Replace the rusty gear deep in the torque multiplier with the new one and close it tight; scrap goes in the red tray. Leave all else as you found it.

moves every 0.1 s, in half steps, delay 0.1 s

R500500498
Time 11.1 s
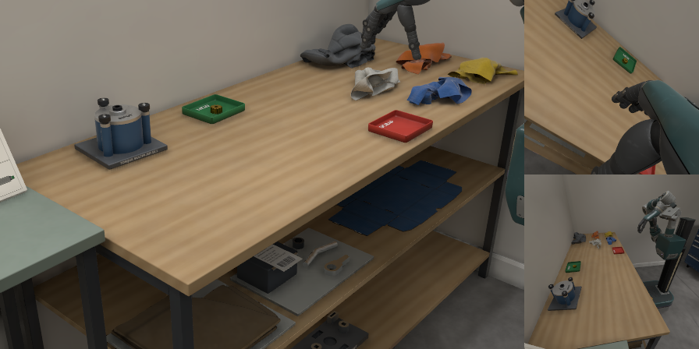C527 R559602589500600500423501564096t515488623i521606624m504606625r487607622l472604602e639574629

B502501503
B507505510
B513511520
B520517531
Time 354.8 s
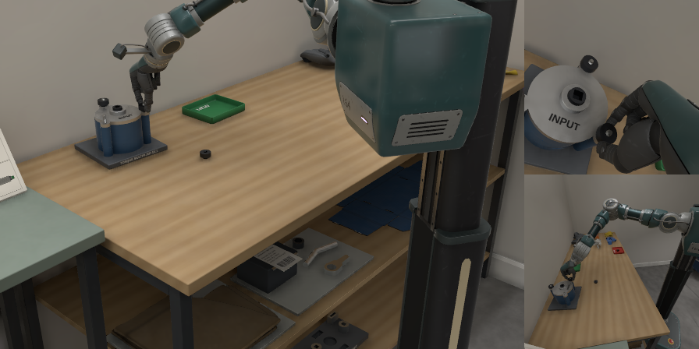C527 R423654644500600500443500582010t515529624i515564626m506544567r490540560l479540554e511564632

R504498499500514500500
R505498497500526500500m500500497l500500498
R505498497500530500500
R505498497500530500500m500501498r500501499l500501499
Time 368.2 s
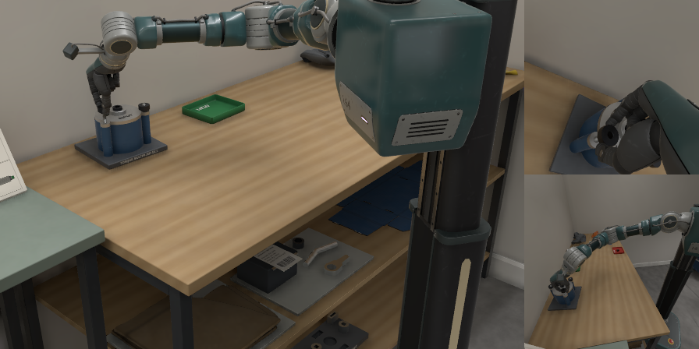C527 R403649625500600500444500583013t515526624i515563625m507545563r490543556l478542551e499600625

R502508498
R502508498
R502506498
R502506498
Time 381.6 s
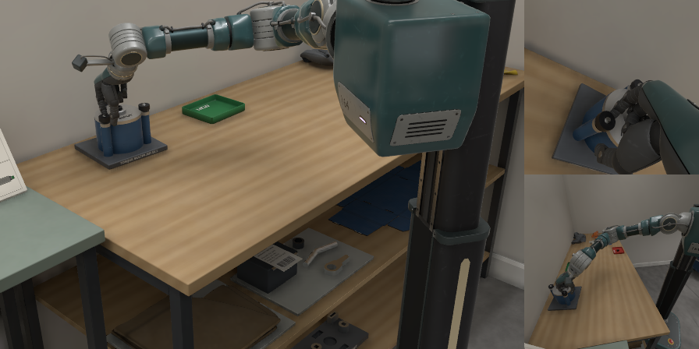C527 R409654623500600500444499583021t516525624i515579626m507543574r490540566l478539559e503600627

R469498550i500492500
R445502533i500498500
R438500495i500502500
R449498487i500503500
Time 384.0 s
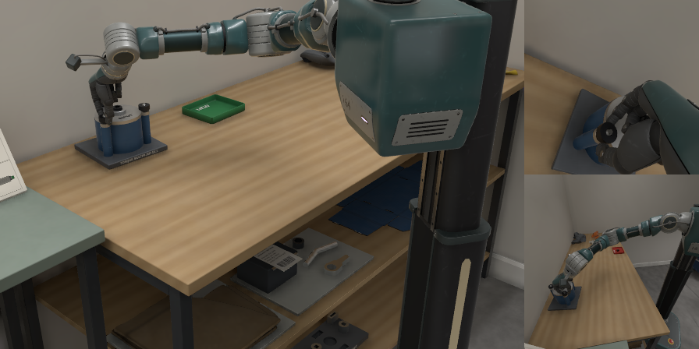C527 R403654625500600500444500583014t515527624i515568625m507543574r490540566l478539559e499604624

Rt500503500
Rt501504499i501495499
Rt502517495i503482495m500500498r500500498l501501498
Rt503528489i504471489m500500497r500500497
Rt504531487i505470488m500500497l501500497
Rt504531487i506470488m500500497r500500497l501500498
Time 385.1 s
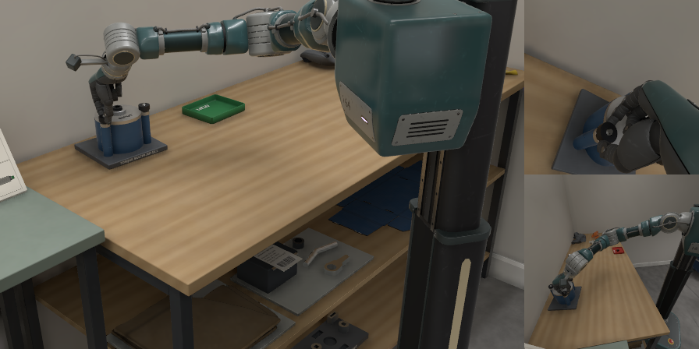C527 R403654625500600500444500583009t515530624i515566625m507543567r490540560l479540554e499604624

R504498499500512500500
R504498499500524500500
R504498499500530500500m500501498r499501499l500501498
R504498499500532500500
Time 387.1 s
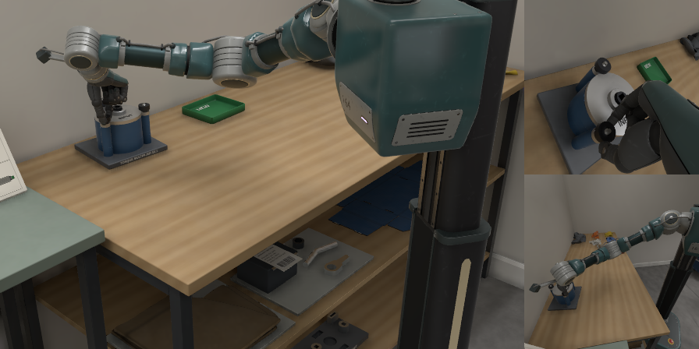C527 R404654625500600500521500598010t513530624i516565625m507545563r490543555l478542550e482615607

R500498498500530500500t507531487i502471487
R500498498500530500500t508530487
R500496498500530502500e474480486
R500496498500530502500e474462498
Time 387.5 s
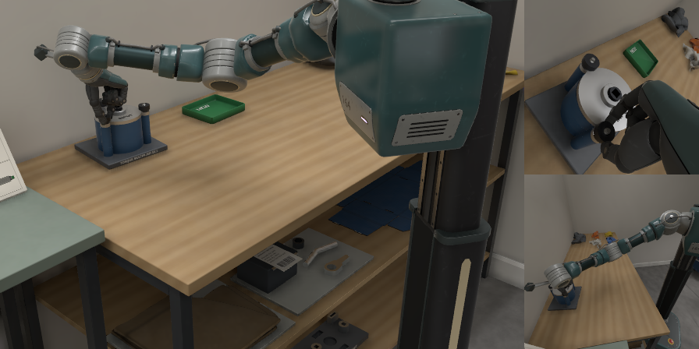C527 R404654625501600500541500591008t511532623i519565625m507545563r490543555l478542551e477615603

R500496500500530502500e473454502
R500496500500532500500t513529488i501470487e472452496
R502496500500532500500t515529488e473458492
R502496500500530502500t517529487e473466488
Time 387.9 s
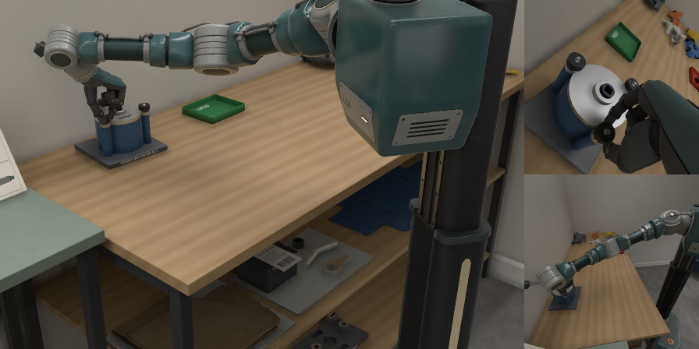C527 R404654625501600500558499581007t508532623i519565625m507545563r490543555l478542551e472607603

R500498500500490500500i503473488e504510499
hold
hold
hold
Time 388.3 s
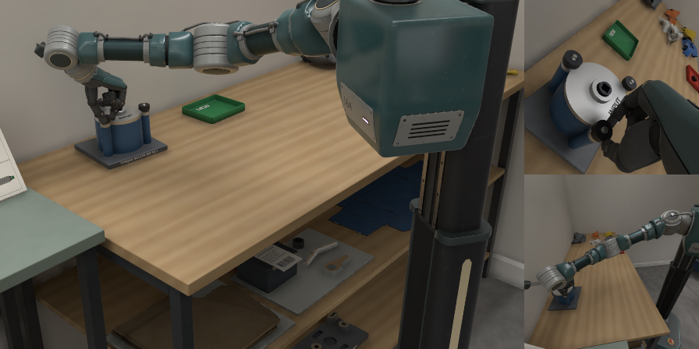C527 R405654624502600500560499580005t511534622i516563624m507545563r490543555l478542551e472606602

hold
Rt515527488
R500498502500500500500t506525489
hold
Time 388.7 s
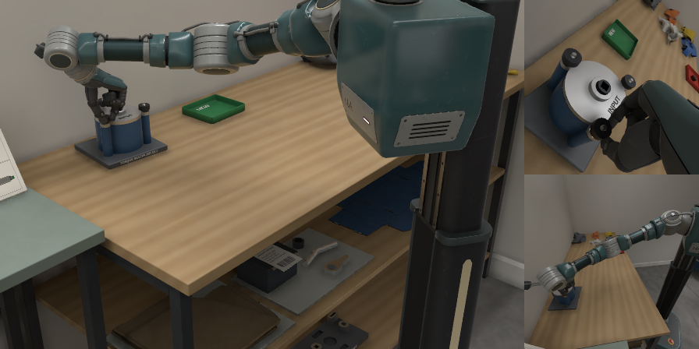C527 R405655623502600500560499580002t513536622i516562624m507545563r490543555l478542551e472607602

Rt505526488i505472487
hold
Rt508513495
Ri504477489
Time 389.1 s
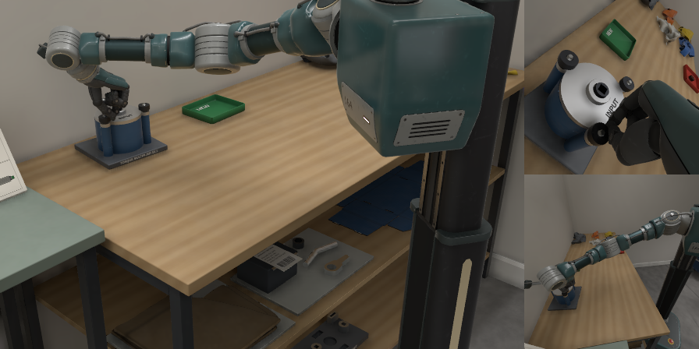C527 R406655625503600500561498579000t512552616i517555622m507545562r490543555l478542551e472607603

Rt506510495
Rt506510494i505476488
Rt506504497i504481491m500500501r500500501l501499501
Rt505484504i502499500m500498504r500499504l501498503
Rt504464507i500520503m499497507r500497508l501498504
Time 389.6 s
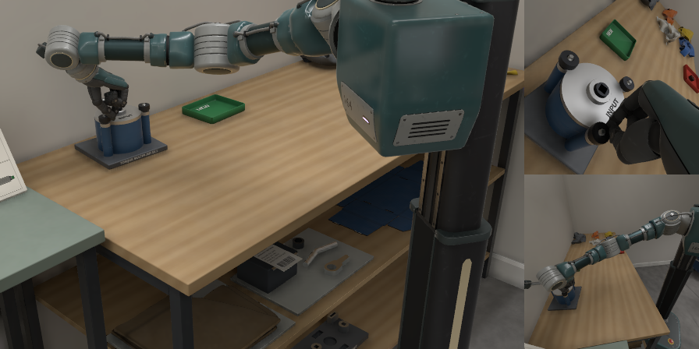C527 R406654625503600500561498579000t511553616i516557624m507545563r490543556l478542551e472607603

R493500495t504459507i500526503m499499510r500498505l501498506
Rt506456507i499526502
Rt508462503i499511500m500501505r500500502l500499504
Rt502491501i500501500l500500502
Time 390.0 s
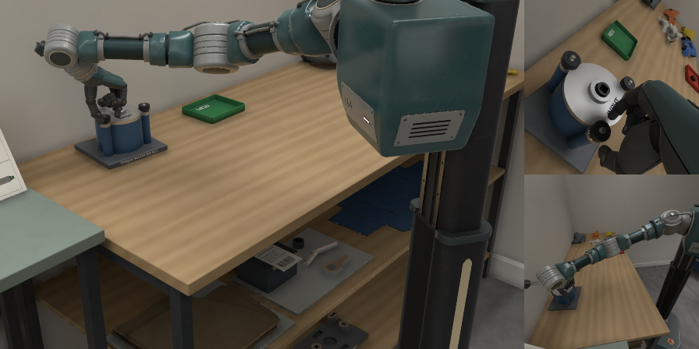C527 R405654624502600500560499580020t512525622i516577627m506543571r490540562l479539556e471606602

Rt499504500i500497499r500500504
Rt498510501
hold
hold
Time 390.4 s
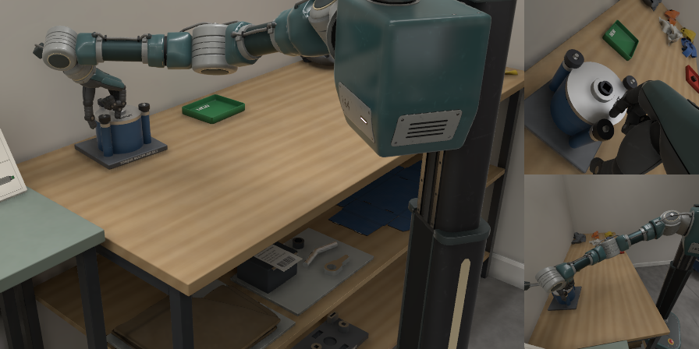C527 R404655624502600500560498580038t515510624i516581626m506543574r490540566l479539559e472607602

hold
Rt501501501i500499500
hold
hold
Rt500501500
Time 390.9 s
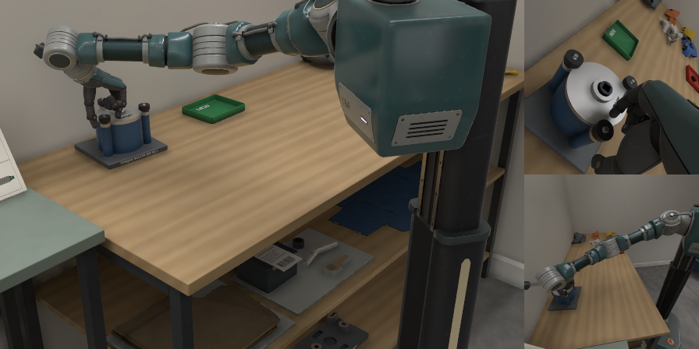C527 R405655624502600500560499580034t515513625i516581626m506543574r490540566l479539559e472607603

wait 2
R502496498
R500484500502500502500e495476507
R498472502e496460514
R500468502500500502500e497468510
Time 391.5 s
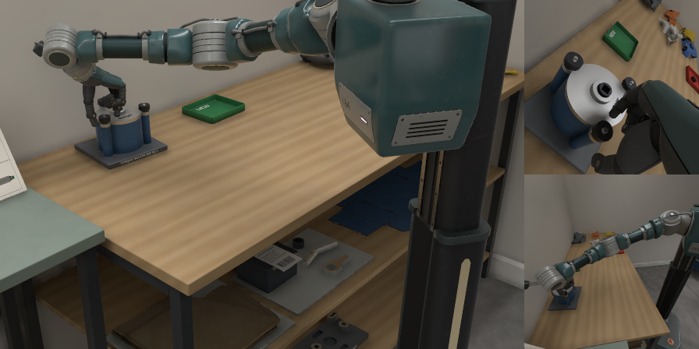C527 R404653624502600501560498580033t515514625i516581626m506543574r490540566l479539559e472605603

R502476500e495476505
R502488498
R502494498
hold
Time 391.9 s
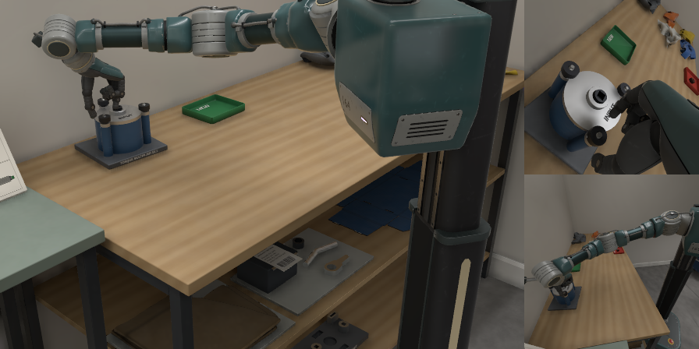C527 R404649625501600500560499580033t515514625i516581626m506543574r490540566l479539559e471599606

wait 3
R503498496
hold
hold
R504498499
hold
hold
R504500499500484500500t500504500i500495500
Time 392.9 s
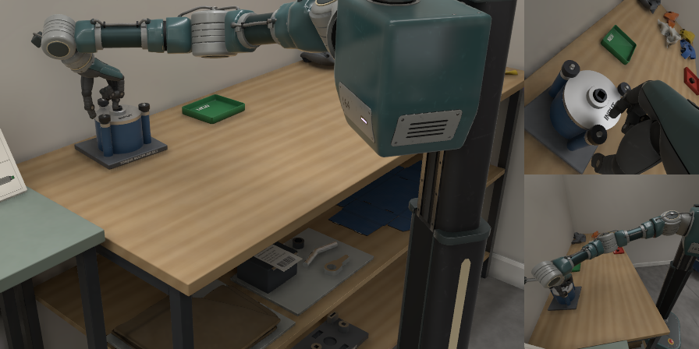C527 R403649624501600500560499580033t515514625i516581626m506543574r490540566l479539559e471599606

R504502499500470500500
R504504499500464502500t500505500i500495500
R504504499500464502500t500504500i500496500
R502504498500464500500t500508499i500491498m500500499r500500499
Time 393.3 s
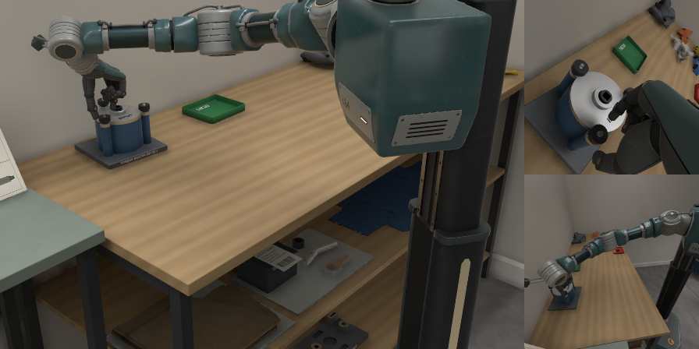C527 R404650624501600500544499590027t515517625i516576626m506543574r490540566l479539559e475599610

R502504498500464500500t500501500i500498500m500501500r500499500
R502502500500462502500t499500500r500499500
R504502501500462502500m500500501r500500501
R504504501500464500500r500501500
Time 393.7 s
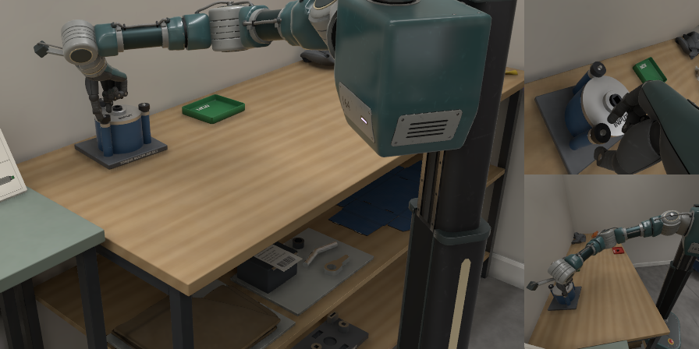C527 R403651625500600501518499598022t515521624i516572626m506544574r490540566l479539559e481598615

R502504498500464500500
R502504498500464500500
R504502501500464500500
R504504501500464502500
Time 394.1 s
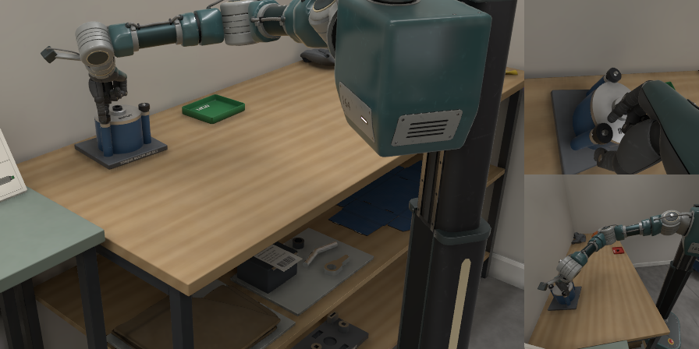C527 R404652625500600501490499600022t515521625i516573626m506543575r490540566l479539559e487595620

R502502500500464502500
R502504500500464500500
R502502500498464500500
R502504498498464502500
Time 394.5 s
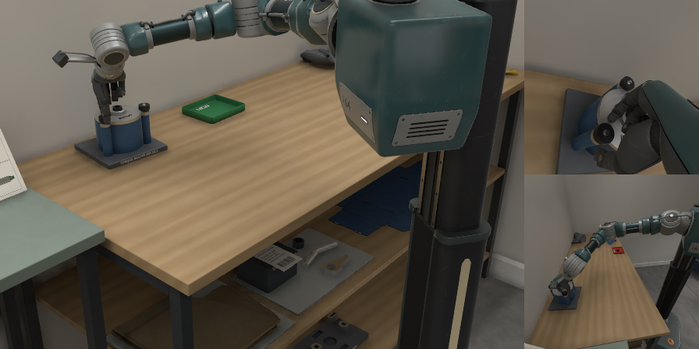C527 R404653625500600501464499593022t515521625i516573626m506543575r490541566l479539559e493592625

R502502498500466502500
R504500499500480500500
R502498500500494500500
hold
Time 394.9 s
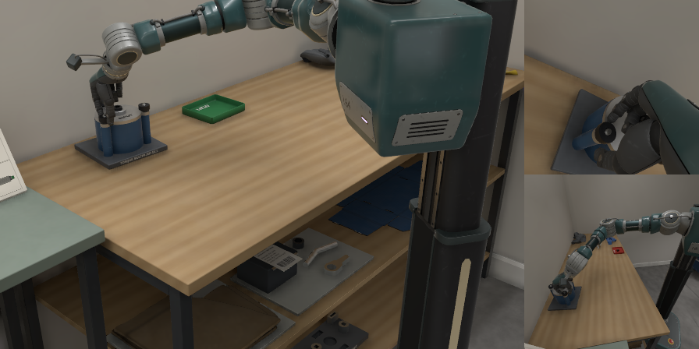C527 R404654625500600500444500583022t515521625i516573626m506543575r490541566l479539559e497588627

hold
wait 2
Rt500506500i499493500
hold
Ri500493500
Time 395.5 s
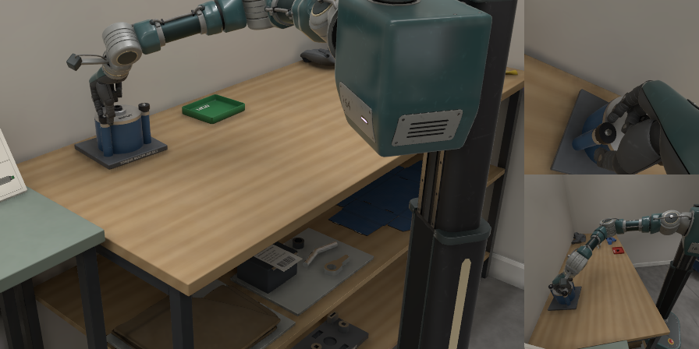C527 R404654625500600500444500583021t515522625i515572626m506543575r490541566l479539559e497588627

Rt500505500i500492500
Rt500505500i500497499
Rt500501500i500495499
Rt502512497i503483495m500500498r500500499l500500499
